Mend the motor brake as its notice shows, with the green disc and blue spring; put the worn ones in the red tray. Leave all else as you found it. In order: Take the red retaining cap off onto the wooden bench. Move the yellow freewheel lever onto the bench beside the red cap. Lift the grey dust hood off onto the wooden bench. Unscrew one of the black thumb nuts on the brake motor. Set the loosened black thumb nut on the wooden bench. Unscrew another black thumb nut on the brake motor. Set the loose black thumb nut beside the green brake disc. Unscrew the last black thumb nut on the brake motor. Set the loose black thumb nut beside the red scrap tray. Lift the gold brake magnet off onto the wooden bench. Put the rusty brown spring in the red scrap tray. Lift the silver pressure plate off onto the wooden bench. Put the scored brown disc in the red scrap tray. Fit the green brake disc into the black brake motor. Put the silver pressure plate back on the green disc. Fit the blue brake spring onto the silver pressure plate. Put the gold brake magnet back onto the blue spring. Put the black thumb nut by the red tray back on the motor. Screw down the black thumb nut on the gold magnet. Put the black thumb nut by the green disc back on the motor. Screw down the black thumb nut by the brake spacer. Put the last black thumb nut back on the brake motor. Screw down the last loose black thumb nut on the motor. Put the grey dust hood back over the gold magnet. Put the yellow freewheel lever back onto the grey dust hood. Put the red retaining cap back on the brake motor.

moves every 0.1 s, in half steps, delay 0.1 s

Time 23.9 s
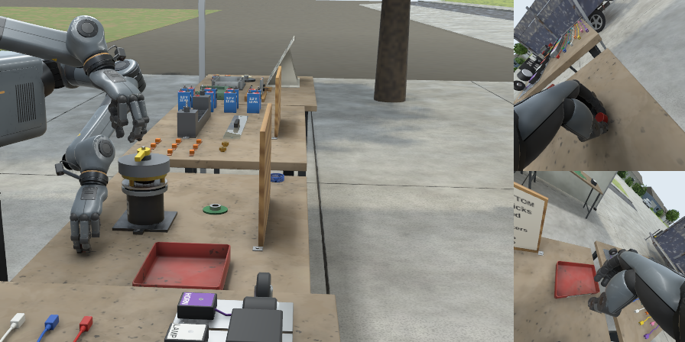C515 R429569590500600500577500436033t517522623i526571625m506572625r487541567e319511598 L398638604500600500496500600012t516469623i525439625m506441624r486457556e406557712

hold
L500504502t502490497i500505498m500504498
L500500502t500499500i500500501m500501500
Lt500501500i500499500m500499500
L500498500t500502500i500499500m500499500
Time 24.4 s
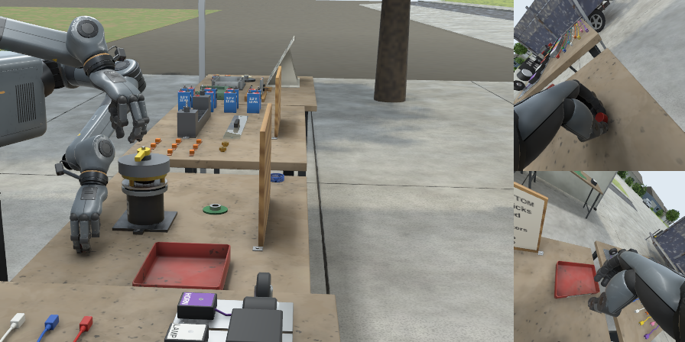C515 R430569590500600500577500436033t517522623i526571625m506572625r487541567e319511598 L398638604500600500496500600013t516469623i525438625m506440624r486457556e406557713

L500498500t500501500i500498500m500498500
L500496500t500502500i500497500m500497500
L500494500t501508500i501491500m500489500r500501504
L500494500r500503506
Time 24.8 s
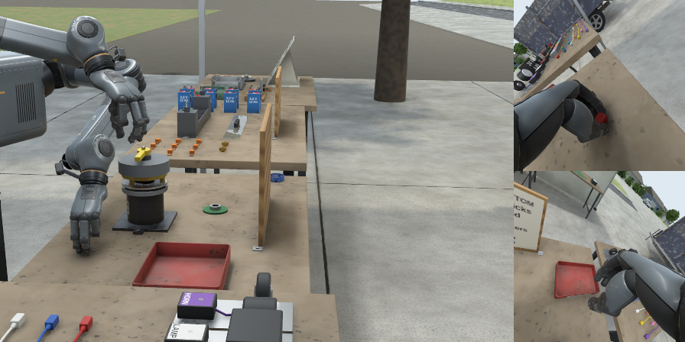C515 R430569590500600500577500436033t517522623i526571625m506572625r487541567e319511598 L398637604500600500496500600018t515472624i525436625m506438625r486457556e406556713

Lt501505500r500503507
Lr500501506
Lr500500505
hold
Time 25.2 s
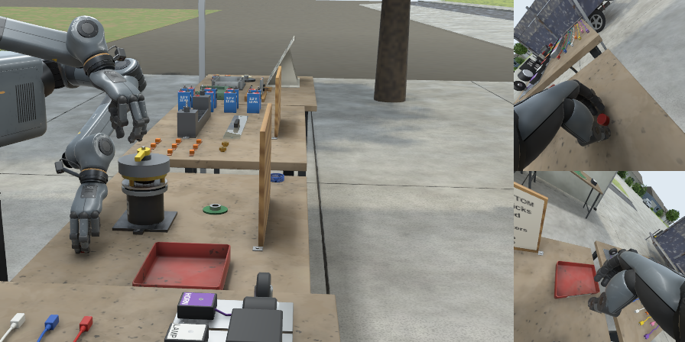C515 R430569590500600500577500436033t517522623i526571625m506572625r487541567e319511598 L399636604500600500496500600034t516479624i526428625m506428625r487460563e406556713

L500498500
L500486500
L500472502t500502500i500498500m500498500
L505454510500494500500t500505500i500495500m500495500
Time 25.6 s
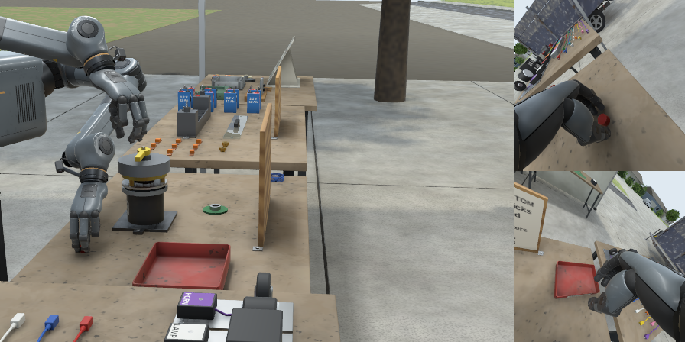C515 R430569590500600500577500436033t517522623i526571625m506572625r487541567e319511598 L399635604500600500496500600034t516479624i526428625m506428625r487460566e406555713

L512440519500484500500e513458527
L517438531500476500500e516456537
L520442540500468500500e516460543
L522444544500466500500e514464543
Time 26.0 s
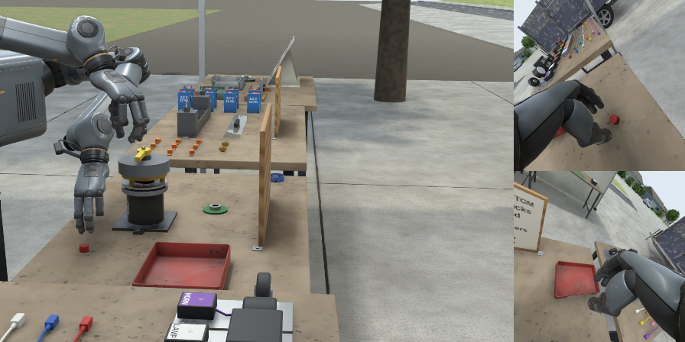C515 R430569590500600500577500436033t517522623i526571625m506572625r487541567e319511598 L401624608500600500485500599043t516483624i526423625m506423625r487460566e409548718

L524444544500466500500e510462539
L524446544502466500500
L522444544502464500500
L522444542500464500500
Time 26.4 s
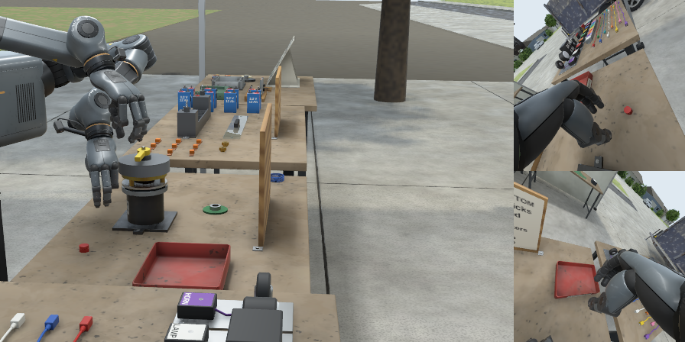C515 R430569590500600500577500436033t517522623i526571625m506572625r487541567e319511598 L406611618500600500459500591044t516483624i526423625m506423625r487460566e411539728

L524444542500466500500
L524446544502466500500
L524446544502466502500
L524448542500466502500e493464527
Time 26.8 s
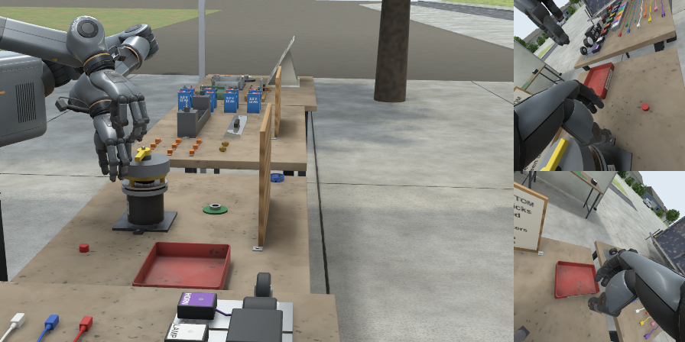C515 R430569590500600500577500436033t517522623i526571625m506572625r487541567e319511598 L412599627501600499436501577044t516483624i526423625m506423625r487460566e412533736

L522448542500466500500
L522454544502466500500
L524458542502466500500
L524462542502466500500
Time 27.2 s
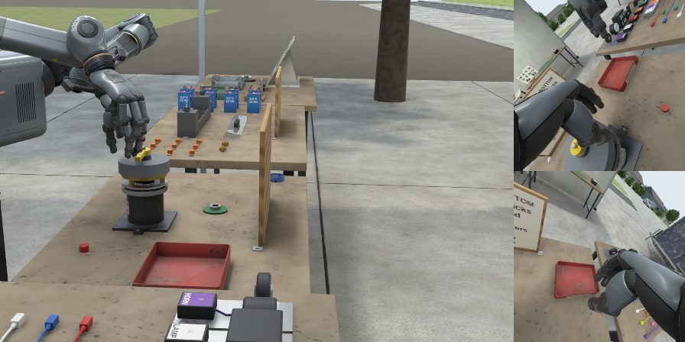C515 R430569590500600500577500436033t517522623i526571625m506572625r487541567e319511598 L417588637500600499418501558044t516483624i526423625m506423625r487460566e410526742

L524464542502464500500
L522466542500466500500e490476517
L522472542500466500500e490478517
L520482538502470500500
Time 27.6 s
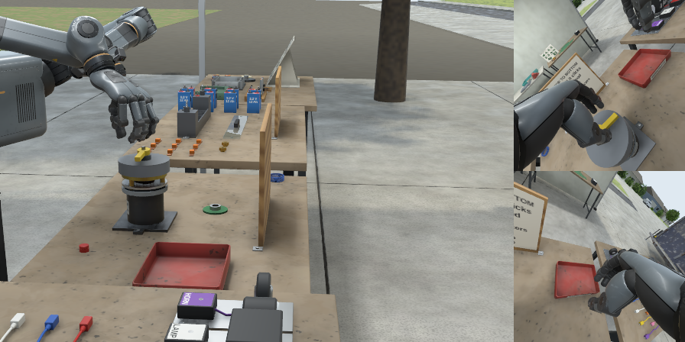C515 R430569590500600500577500436033t517522623i526571625m506572625r487541567e319511598 L422580646500600499406500534044t516483624i526423625m506423625r487460566e408521747

L517496533502474500500
L512510519500484500500
L505518508
L500512500
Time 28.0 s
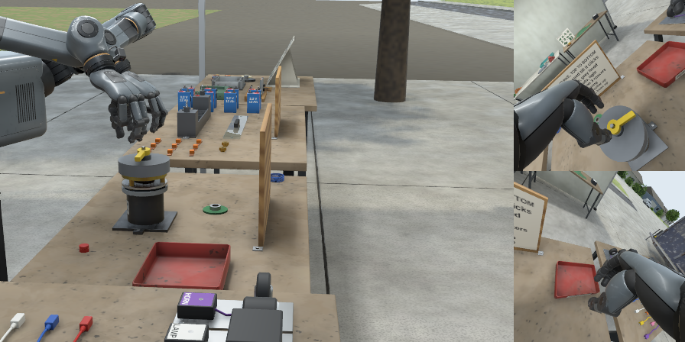C515 R430569590500600500577500436033t517522623i526571625m506572625r487541567e319511598 L426578653500600499401500515044t516483624i526423625m506423625r487460566e408520749

L500504500
hold
hold
L500508502502504498500
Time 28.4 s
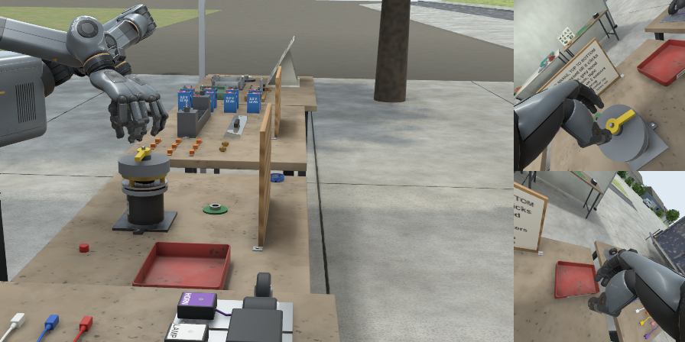C515 R430569590500600500577500436033t517522623i526571625m506572625r487541567e319511598 L426580653500600500401500515044t516483624i526423625m506423625r487460566e408520749

L500518502502510496500
L498534502500508496500
L498544502500504498500
L500544500e506512497
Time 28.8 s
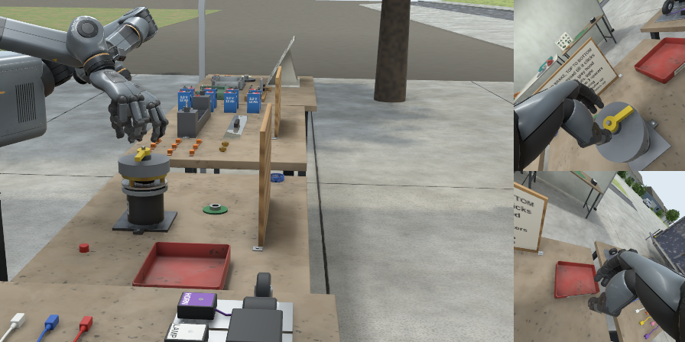C515 R430569590500600500577500436033t517522623i526571625m506572625r487541567e319511598 L426585654503600500402503520044t516483624i526423625m506423625r487460566e409522750

L500538500
L498524500
L498516500
L500508500
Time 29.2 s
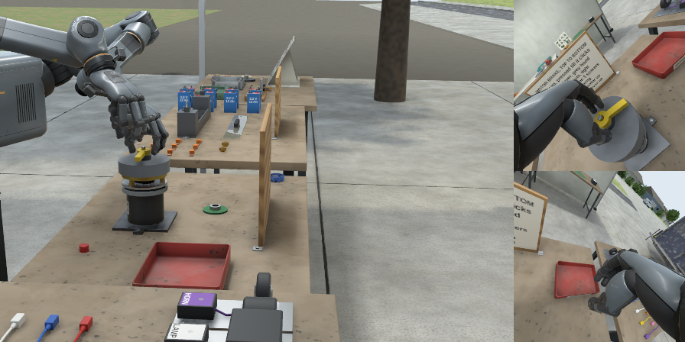C515 R430569590500600500577500436033t517522623i526571625m506572625r487541567e319511598 L426593654503600500402503521044t516483624i526423625m506423625r487460566e410525749

hold
hold
Lt500495500i500504500m500503500
Lt500493500i499506500m500505500
Lm500505500
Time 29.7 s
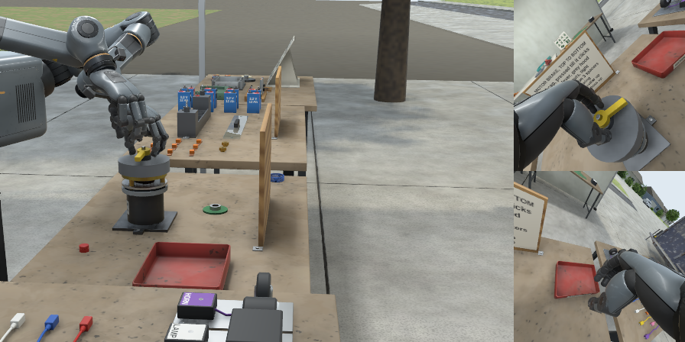C515 R430569590500600500577500436033t517522623i526571625m506572625r487541567e319511598 L426593654503600500402503521042t516483624i526424625m506423625r487460566e410525749

Lt500495500i499506500m500505500
Lt500496500i499507500m500505500
Lt500496500i499507500m500505500
Lt500501500i500502500m500505500
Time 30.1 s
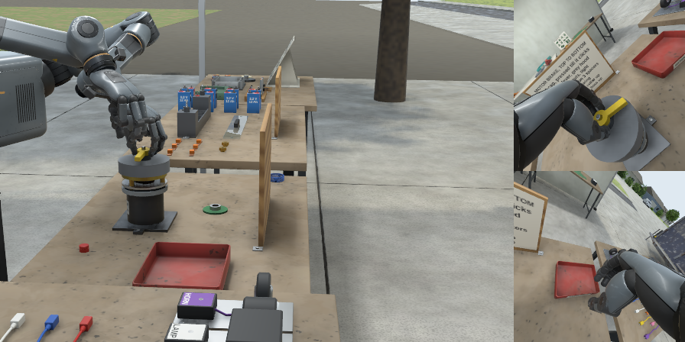C515 R430569590500600500577500436033t517522623i526571625m506572625r487541567e319511598 L426593654503600500402503521029t516476624i525431625m506430625r487460566e410525749

Li500501499m500505500
Lm500505500
Lt501497499i500503499m500500499
Lt501490498i499506499m500502499r500500499
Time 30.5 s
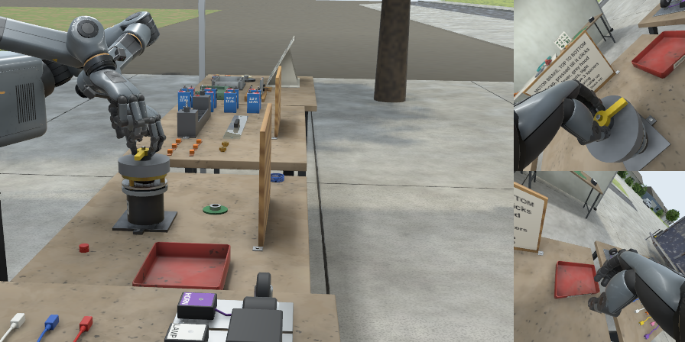C515 R430569590500600500577500436033t517522623i526571625m506572625r487541567e319511598 L426593654503600500402503520027t516478624i525433625m506435625r487460566e410525749

Lt501483496i499509498m500505497r500500497
Lt502480495i499511497m500508497
Lt501487497i499509498m500506498r500500497
Lr500500497
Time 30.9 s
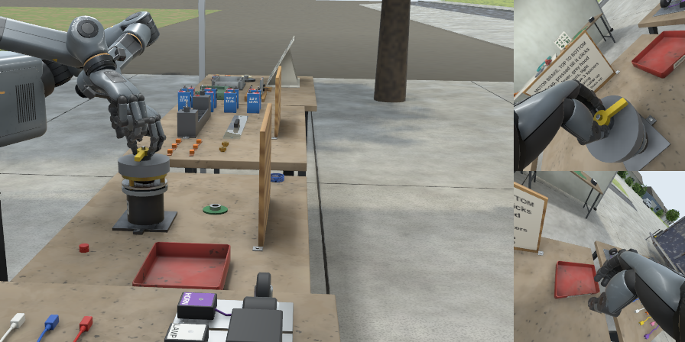C515 R430569590500600500577500436033t517522623i526571625m506572625r487541567e319511598 L426593654503600500402503521024t516475623i525433625m506435624r487460564e410525749

hold
Lt502487497r500500497
L500498500
L500492500t502486497m500506498r500499497
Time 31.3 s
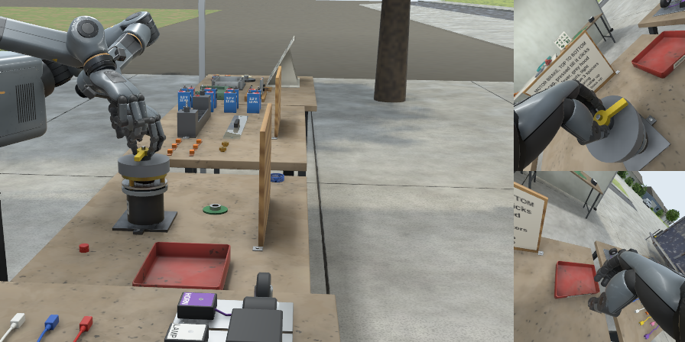C515 R430569590500600500577500436033t517522623i526571625m506572625r487541567e319511598 L426593654503600500402503521024t516475623i525434625m506435624r487460561e410525749

L500484500t502485497
L500468500i499510498r500499498
L496454498500502500500i499510497r500499498
L483458486500506500500t502484496m500507498
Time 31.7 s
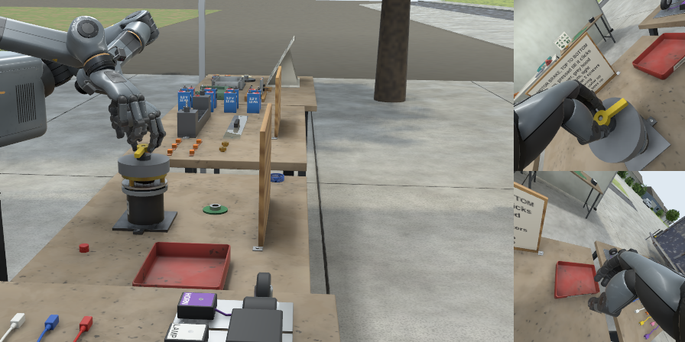C515 R430569590500600500577500436033t517522623i526571625m506572625r487541567e319511598 L426589654503600500402503520024t516475624i525434625m506435624r487459558e410524749

L465476471500508502500r500499499e492484479
L448506457500512502500e494492460
L435530446500516502500t503483495r500499500
L432544444500516502500t503482495i499510497m500507497
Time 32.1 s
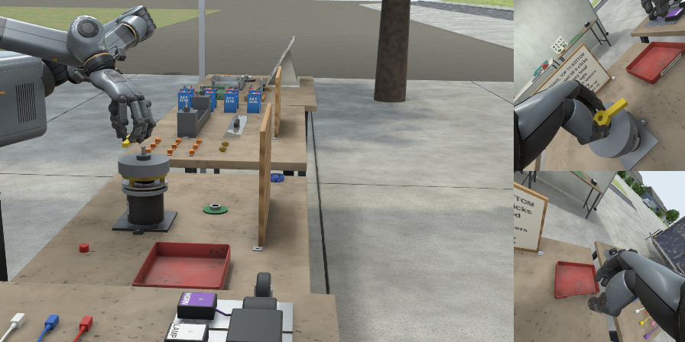C515 R430569590500600500577500436033t517522623i526571625m506572625r487541567e319511598 L419585648502600500404502527023t516475624i525434625m506436624r486458556e408521745

L437552448500516502500
L448566457500514500500i499511497
L457580466500510500500t502482495e499532450
L463588471498508502500e500536454
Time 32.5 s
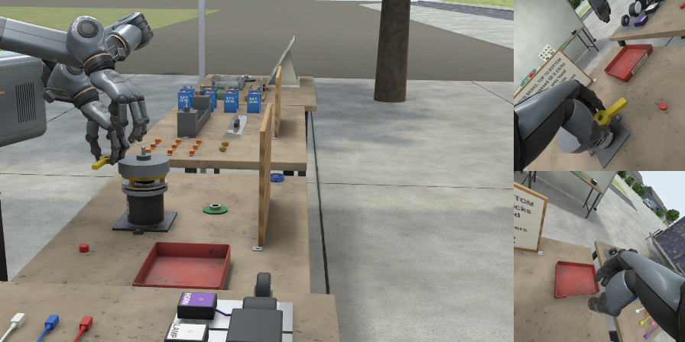C515 R430569590500600500577500436033t517522623i526571625m506572625r487541567e319511598 L405597637501600501407501538023t516475623i525434625m506436624r486457556e408526732

L467588475498508502500e500544458
L472590477500508502500e498548458
L474590478500506500500e494550456
L478584484498504500500e495546466
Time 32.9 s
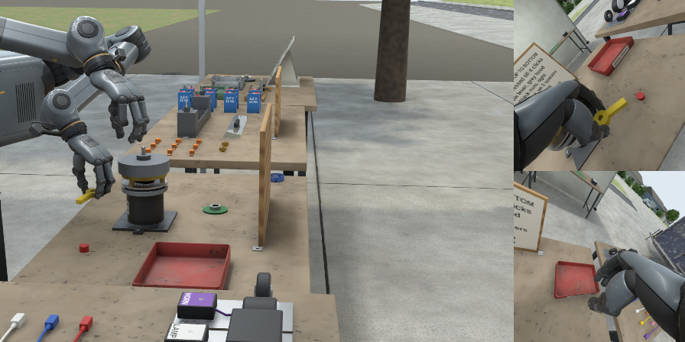C515 R430569590500600500577500436033t517522623i526571625m506572625r487541567e319511598 L398616631500600501410500544023t516475623i525434625m506436624r486457556e408536721

L485574489498504500500
L491552495
L496530498
L500514500
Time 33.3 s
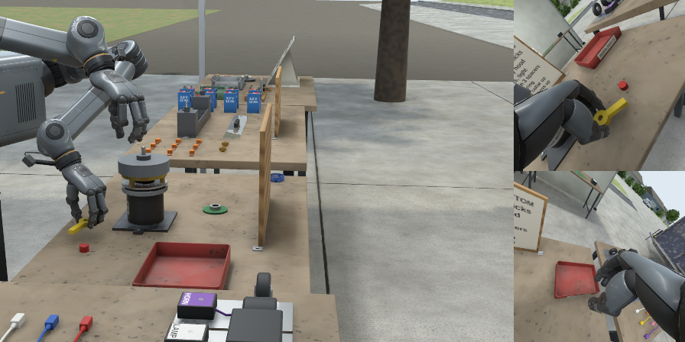C515 R430569590500600500577500436033t517522623i526571625m506572625r487541567e319511598 L394632628500600501411500546023t516475623i525434625m506436624r486457556e407545715

hold
hold
hold
L500508500
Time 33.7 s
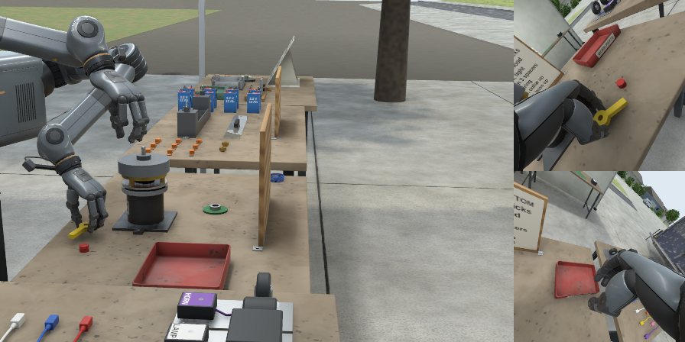C515 R430569590500600500577500436033t517522623i526571625m506572625r487541567e319511598 L394634628500600500411500546023t516475623i525434625m506436624r486457556e407546715

L500516500
L498518502
L500514502
L500508500
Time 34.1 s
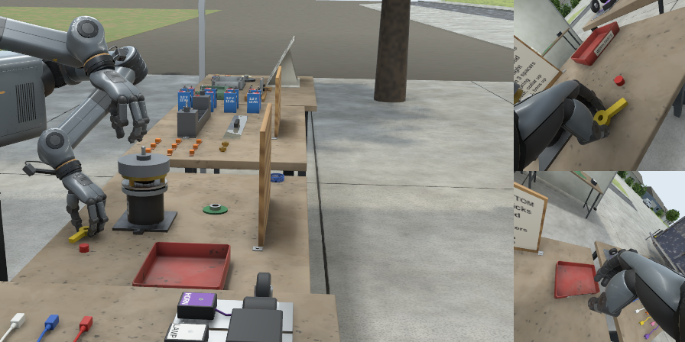C515 R430569590500600500577500436033t517522623i526571625m506572625r487541567e319511598 L394637628500600500411500546023t516475623i525434625m506436624r486457556e407548714

hold
hold
hold
L500500502t501491498i500505499m500504499
L500498502t501500500i500500501m500501500
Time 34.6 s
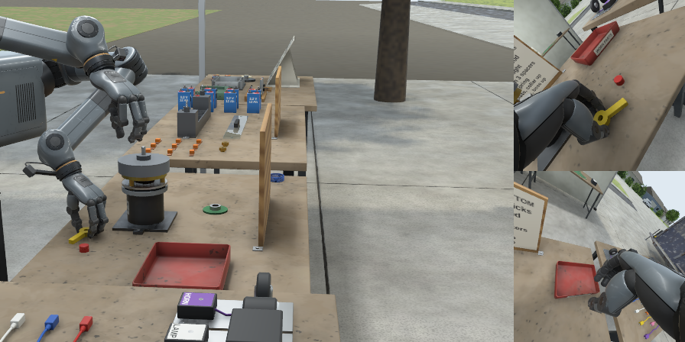C515 R430569590500600500577500436033t517522623i526571625m506572625r487541567e319511598 L394638628500600500411500546023t516475623i525434625m506436624r486457556e407549714

Lt500501500i500499500m500499500
L500498500t500501500i500498500m500498500
L500496500t500501500i500498500m500497500
Lt500502500i500497500m500497500
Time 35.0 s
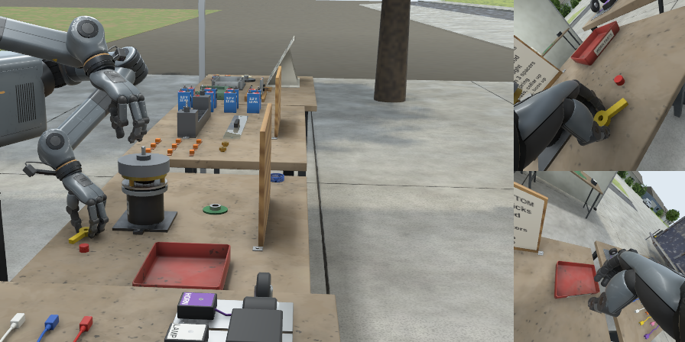C515 R430569590500600500577500436033t517522623i526571625m506572625r487541567e319511598 L394637628500600500411500546028t516477624i525432625m506434625r486457556e407548714

L500496500t500508500i501492500m500490500r500501504
L500494500i501491499m500490500r500502506
Lt501505500m500492500r500503507
Lm500496500r500501506
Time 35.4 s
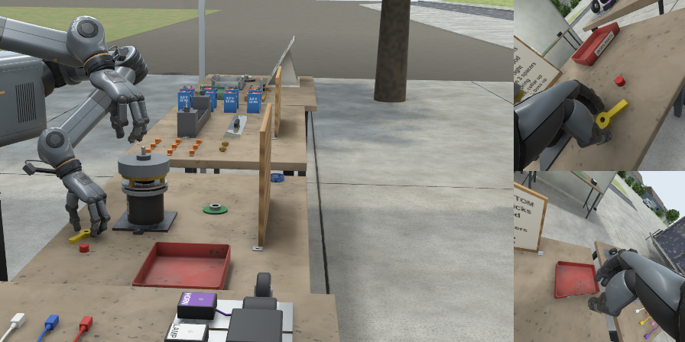C515 R430569590500600500577500436033t517522623i526571625m506572625r487541567e319511598 L394636628500600500411500546041t516483624i526425625m506426625r487458560e407548715

hold
Lr500500503
L500498500
L500488500
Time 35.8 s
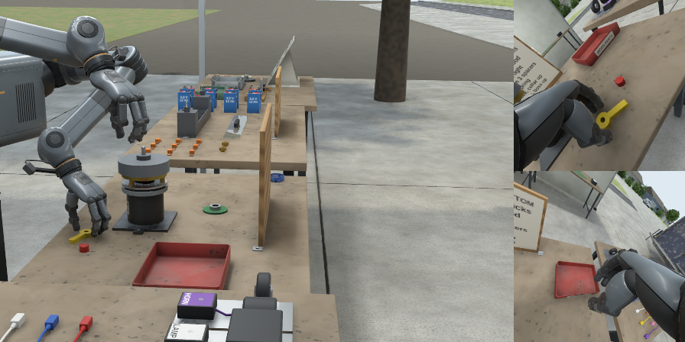C515 R430569590500600500577500436033t517522623i526571625m506572625r487541567e319511598 L394636628500600500411500546046t517485624i526422624m506422625r487460566e407548715

L500472500t500501500i500499500m500499500e501478506
L504450504500504500500e504460518
L509430509500510500500
L518416516500518500500
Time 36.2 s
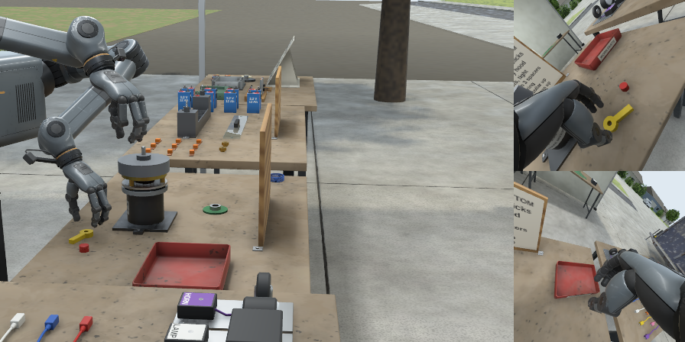C515 R430569590500600500577500436033t517522623i526571625m506572625r487541567e319511598 L395628628500600500412500548047t517485624i526421624m506421625r487460567e407543716

L526408522500524500500
L533410527502530500500e511444575
L535414529502532500500e505448578
L535424529500534500500e503460578
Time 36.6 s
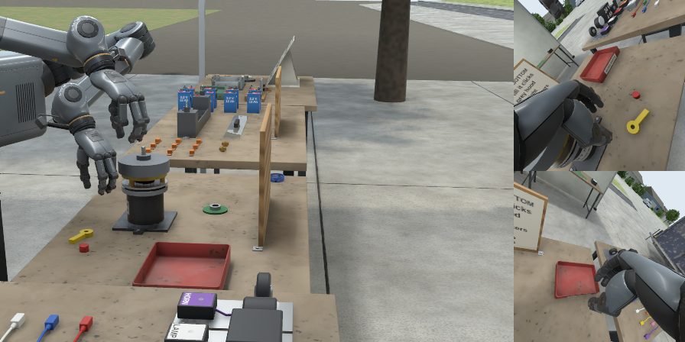C515 R430569590500600500577500436033t517522623i526571625m506572625r487541567e319511598 L401609634500600500424500565047t517485624i526421624m506421625r487460567e410532730

L535438529500534500500
L537446529500534500500
L537452531500534500500
L537456531500534500500
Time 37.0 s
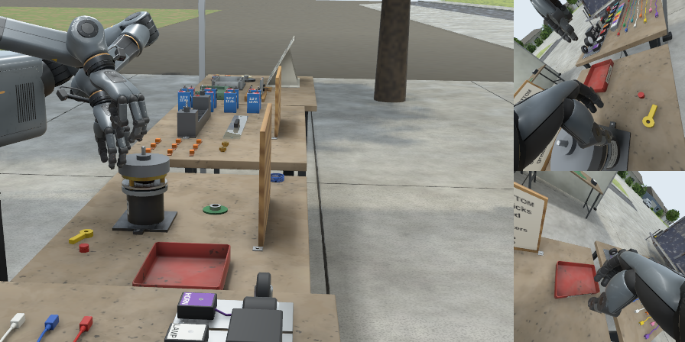C515 R430569590500600500577500436033t517522623i526571625m506572625r487541567e319511598 L409595640500600500443500582048t517485624i526421624m506421625r487460567e410525747

L537460531500536500500
L537464531502536500500
L537466531502534500500
L537466529500534500500
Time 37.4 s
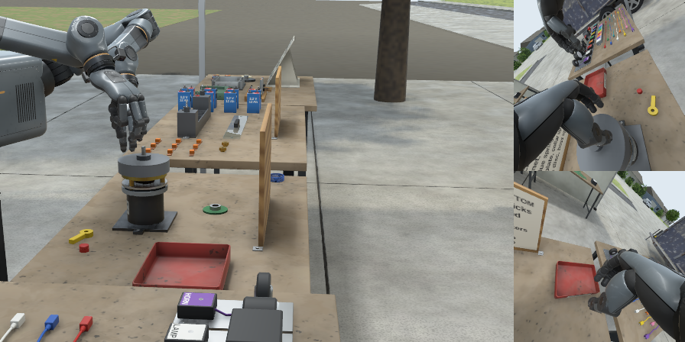C515 R430569590500600500577500436033t517522623i526571625m506572625r487541567e319511598 L417586647500600500467500594048t517485624i526421624m506421625r487460567e409523759

L535470529500534500500
L533480527502532500500
L528494523502526500500
L515510513500516500500e503508506
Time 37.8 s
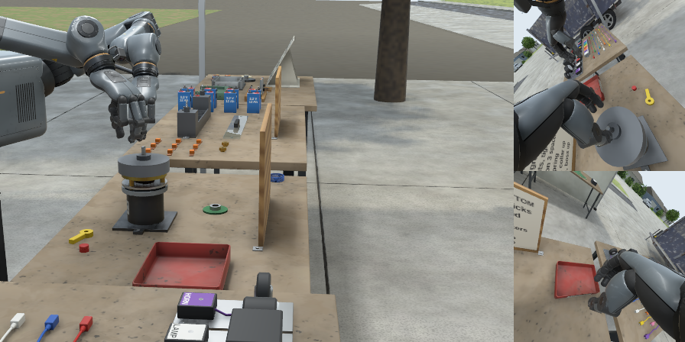C515 R430569590500600500577500436033t517522623i526571625m506572625r487541567e319511598 L425581653500600500491500600048t517485624i526421624m506421625r487460567e409525765

L507518505
L500512502
hold
hold
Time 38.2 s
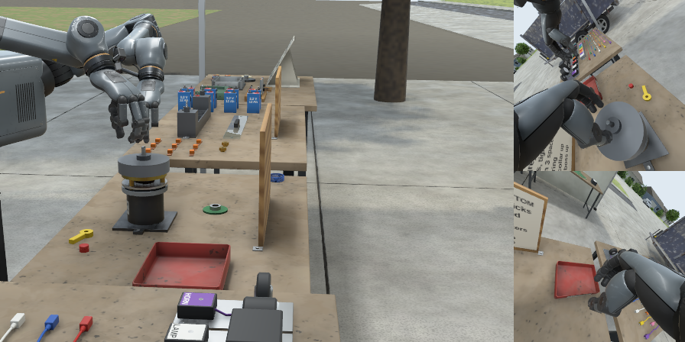C515 R430569590500600500577500436033t517522623i526571625m506572625r487541567e319511598 L426583654500600500495500600048t517485624i526421624m506421625r487460567e410527766

hold
L500510500500502500500
L498520500
L498536500498500498500
L500546500
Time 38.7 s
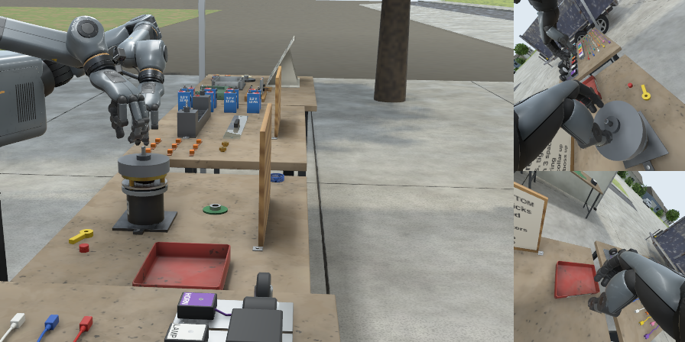C515 R430569590500600500577500436033t517522623i526571625m506572625r487541567e319511598 L426585654500600500496500600048t517485624i526421624m506421625r487460567e410528766

L500542500500500500500
L500530500
L500522500
L498514500
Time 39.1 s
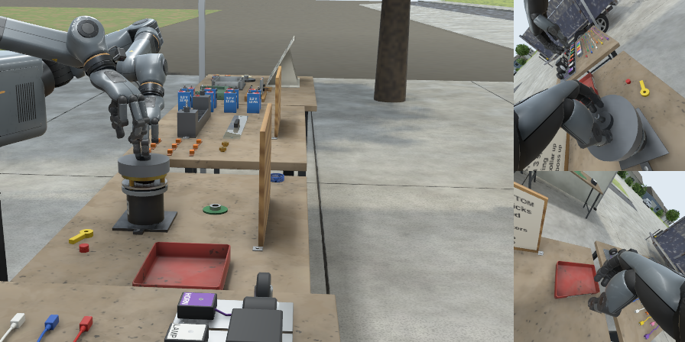C515 R430569590500600500577500436033t517522623i526571625m506572625r487541567e319511598 L426594654500600499496501600048t517485624i526421624m506421625r487460567e411531766

L498508500
hold
hold
Lt500497500i500502500m500503500
Lt500495500i500505500m500505500
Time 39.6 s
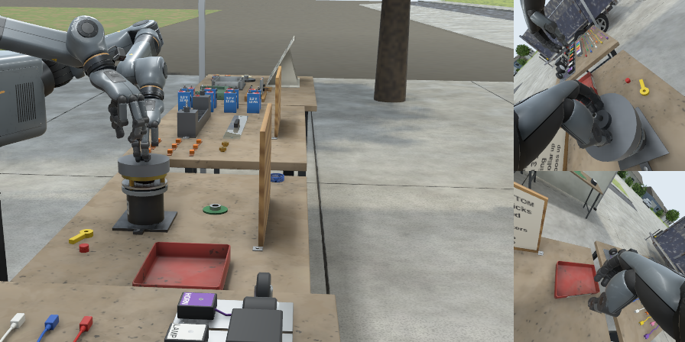C515 R430569590500600500577500436033t517522623i526571625m506572625r487541567e319511598 L426595654501600499496501600048t516486623i526421624m506421625r487460567e411532766

hold
Lt500495500i500505500m500505500
Lt501495500i500505500m500505500
Lm500505500
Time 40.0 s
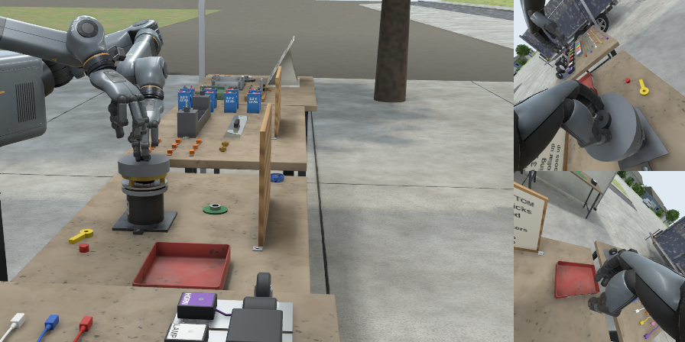C515 R429569590500600500577500436033t517522623i526571625m506572625r487541567e319511598 L426595654501600499496501600041t516483624i526425625m506426625r487460567e411532766

Lt501495500i500505500m500505500
Lt500495500i500505500m500505500
Lt500495500i500505500m500500499
Lt500495500i500505500m500499500
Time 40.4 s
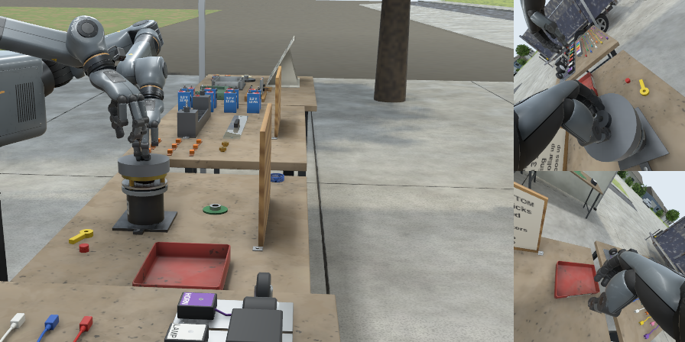C515 R429569590500600500577500436033t517522623i526571625m506572625r487541567e319511598 L426595654501600499496501600032t517480624i526430625m506431625r487460567e411532766

Lt500494500i500501500
Lt501495499i500502499m500502499
Lt502487497i499507498m500507498r500500498
Lt502479494i499512497m500511496r500500497
Lt502477493i499513496m500511496
Lt502477493i499513496r500500497
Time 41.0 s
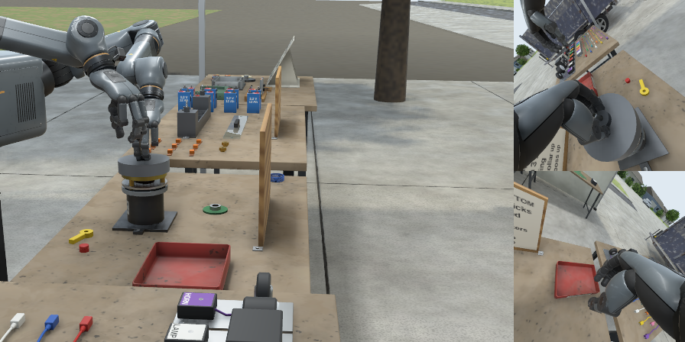C515 R429569590500600500577500436033t517522623i526571625m506572625r487541567e319511598 L426595654500600499496501600028t517476623i525431624m506432624r487460565e411532766

Li499513497m500511497r500500497
hold
Lr500500497
L502504502
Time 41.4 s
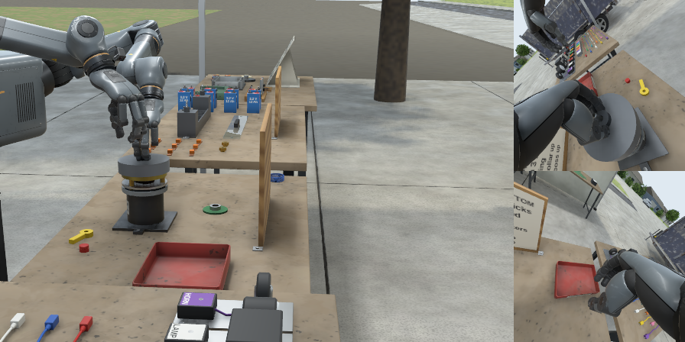C515 R429569590500600500577500436033t517522623i526571625m506572625r487541567e319511598 L426595654500600499496501600027t516476623i525432624m506432624r487460562e411532766

L500496502
L500486500m500511496r500499498e496490500
L500460500e492480501
L500436500e490478503
